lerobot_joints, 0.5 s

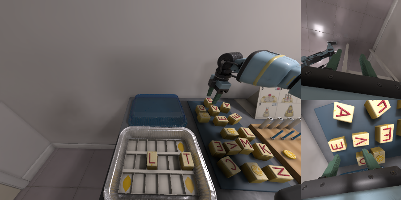R joints 134 51 -103 66 -81 89 -62, 610 -444 98, 0 1 -100, -97 23 0, 61. L joints 127 85 -74 131 104 -105 -53, 354 382 159, 1 0 -100, 98 -19 1, 50. Torso joints 333. Base. Head -10 38. Camera 223 -16 445, 77 -14 -62, -18 -98 0
{"right_j1.pos": 134.0, "right_j2.pos": 51.2, "right_j3.pos": -103.4, "right_j4.pos": 66.5, "right_j5.pos": -81.3, "right_j6.pos": 89.2, "right_j7.pos": -62.0, "right_grip.pos": 56, "left_j1.pos": 126.6, "left_j2.pos": 85.1, "left_j3.pos": -73.6, "left_j4.pos": 130.9, "left_j5.pos": 104.2, "left_j6.pos": -104.9, "left_j7.pos": -53.4, "left_grip.pos": 45, "t1.pos": 332.8, "forward.pos": 0.0, "left.pos": 0.0, "turn_left.pos": 0.0, "pan.pos": -10.5, "tilt.pos": 38.3}

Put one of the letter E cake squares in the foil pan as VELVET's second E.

{"right_j1.pos": 130.5, "right_j2.pos": 44.7, "right_j3.pos": -102.7, "right_j4.pos": 49.3, "right_j5.pos": -81.2, "right_j6.pos": 88.3, "right_j7.pos": -72.6, "right_grip.pos": 56, "left_j1.pos": 126.6, "left_j2.pos": 85.2, "left_j3.pos": -73.5, "left_j4.pos": 130.9, "left_j5.pos": 104.3, "left_j6.pos": -104.9, "left_j7.pos": -53.4, "left_grip.pos": 45, "t1.pos": 332.8, "forward.pos": 0.0, "left.pos": 0.0, "turn_left.pos": 0.0, "pan.pos": -10.5, "tilt.pos": 38.3}
